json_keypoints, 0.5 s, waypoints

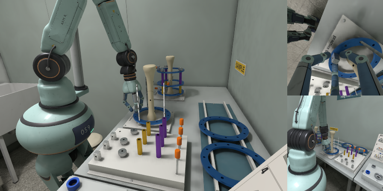R 297 137 29, 12 -6 -99, 99 1 12, 29, tips 0 -22 146, 20 11 147, -19 11 147. Base. Camera 560 -535 349, -29 90 -33, 96 29 -6
{"arm": {"points": [282.3, 143.9, 147.8, 272.6, 136.8, 26.0, 320.8, 137.3, 31.8], "thumb": [0.0, -21.7, 146.3], "index": [20.1, 11.1, 146.7], "middle": [-19.3, 11.0, 146.6]}, "base": [0.0, 0.0, 0.000]}

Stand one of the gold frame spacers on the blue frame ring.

{"arm": {"points": [280.0, 143.3, 169.0, 271.9, 136.2, 47.4, 316.8, 136.6, 52.8], "thumb": [0.0, -20.4, 145.4], "index": [16.9, 9.2, 144.8], "middle": [-16.9, 10.0, 144.6]}, "base": [0.1, 0.2, 0.000]}
